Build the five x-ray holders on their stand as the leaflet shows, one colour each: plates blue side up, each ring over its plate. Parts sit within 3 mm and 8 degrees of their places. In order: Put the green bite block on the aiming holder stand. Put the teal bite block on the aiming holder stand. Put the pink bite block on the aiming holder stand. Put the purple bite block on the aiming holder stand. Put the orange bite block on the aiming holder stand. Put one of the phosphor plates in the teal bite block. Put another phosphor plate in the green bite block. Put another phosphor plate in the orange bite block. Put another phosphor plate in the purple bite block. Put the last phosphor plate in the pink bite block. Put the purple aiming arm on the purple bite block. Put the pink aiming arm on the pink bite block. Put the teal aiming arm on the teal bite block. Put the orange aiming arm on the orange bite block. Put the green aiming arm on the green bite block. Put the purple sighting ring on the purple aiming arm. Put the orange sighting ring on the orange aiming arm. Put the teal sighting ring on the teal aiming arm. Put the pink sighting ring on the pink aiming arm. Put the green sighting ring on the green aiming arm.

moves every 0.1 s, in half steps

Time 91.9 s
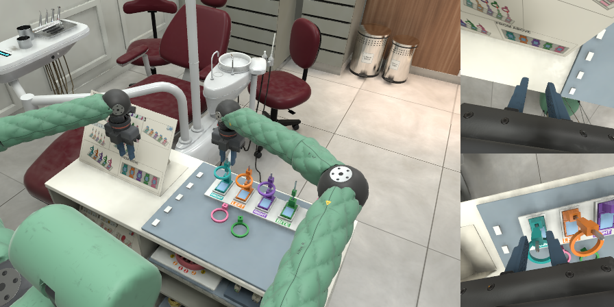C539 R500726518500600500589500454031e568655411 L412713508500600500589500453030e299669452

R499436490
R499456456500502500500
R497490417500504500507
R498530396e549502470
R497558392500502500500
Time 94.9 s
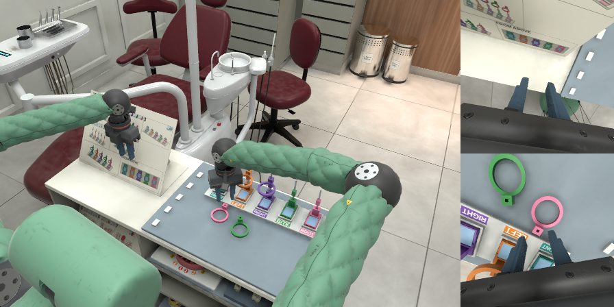C539 R498743487500600500401500486038e579642400 L412713508500600500589500453030e299669452

R499496498500592500500
R499498498500582500500
R501500497500568500500
R501522497500540500500
R501544497
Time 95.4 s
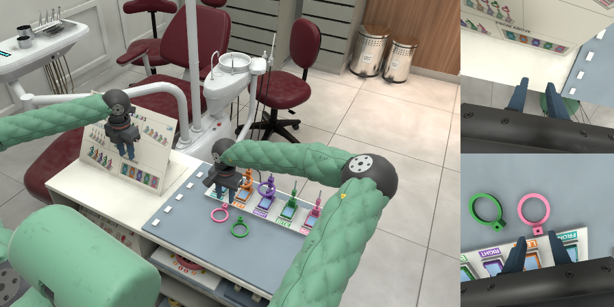C539 R498745487500600500413500549038e576638401 L412713508500600500589500453030e299669452

R501550496e488536521
R501536497e487528519
R499520498
R501508496502500499474
R501502496
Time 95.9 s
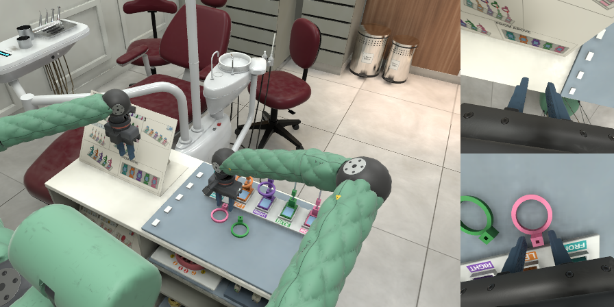C539 R497754487501600500413501549038e574642403 L412713508500600500589500453030e299669452

hold
hold
hold
R501498497
R501492497501500502493 L505498496500498500507
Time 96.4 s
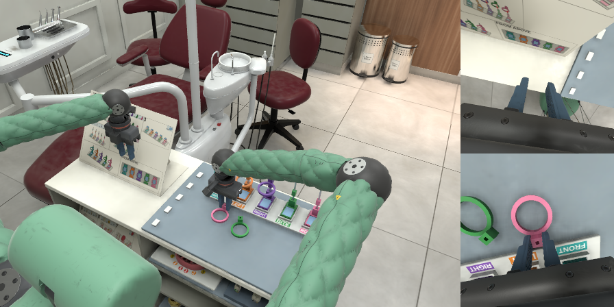C539 R497754487500600500413500549018e574642403 L412713508500600500589500454030e299669452

R501468497 L527502487500496500500
R505440496500500500500 L554508479500494500500
R523420495 L583514469500490500500
R546414494 L604522463500488500500e569490560
R572420490 L617524458500486500500e584486566
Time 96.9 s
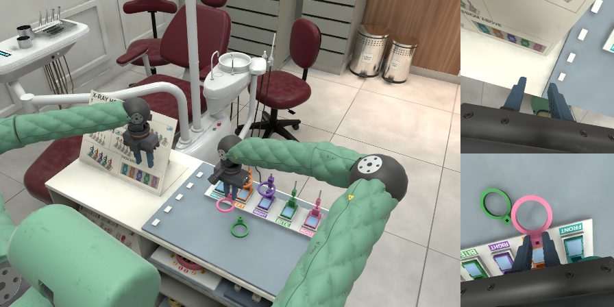C539 R504738486500600500413500549018e579635397 L431718501500600500592500461037e309668461

R591428488500498500500 L621526457502484499500e590488566
R603436486 L624528454502484499500e603494568
R606440485 L622528455500484500500e607496565
R608446484500498500500 L622530455499484498500e612498561
R610452484 L623530457499486498500e617502557
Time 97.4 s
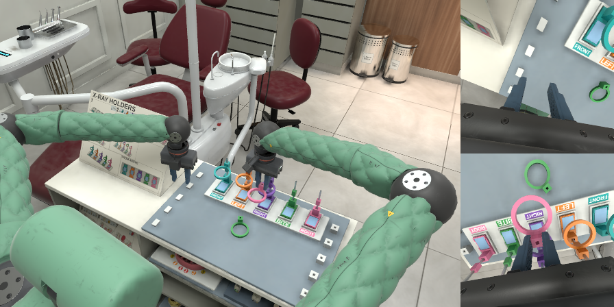C539 R531723482500600500412500548018e593629380 L463726489500600500597500475037e335664476

R610456484 L621528457500486500500e622506553
R611462486499498498500 L619530458500484500500e627510548
R615464486 L622534455501484497500e631514542
R615468484500498500500 L619534458501486497500e629514535
R612474483 L615536459500486500500e627518529
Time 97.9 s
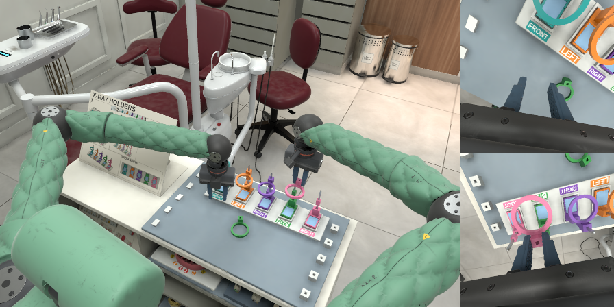C539 R561714478500600500411500546018e605629364 L494735478499600500599501488037e366665487

R606486485 L607536462500486500500e621524522
R582504488 L585534469501490497500e595524514
R554518491 L560532477501492497500
R523514495499498498500 L528518489
L509504495
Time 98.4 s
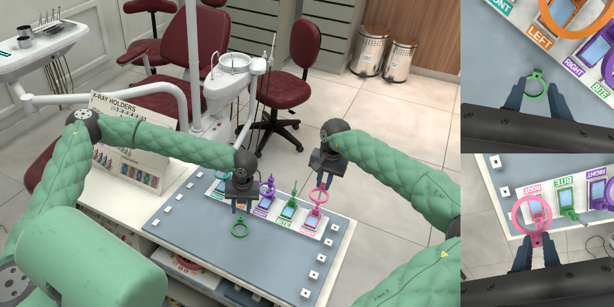C539 R577716476500600500411500546018e611633356 L511743472499600500600501496037e387669490

R496496499
hold
hold
hold
R497498499 L498498501
